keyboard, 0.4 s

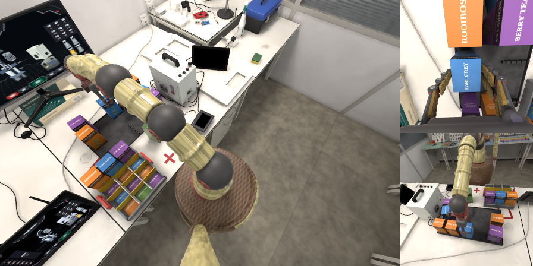R -586 810 626, 0 100 0, 79 0 -61, 74. Base. Camera 955, 1 89 45, 100 -1 0

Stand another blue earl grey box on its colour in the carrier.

> a1 x14
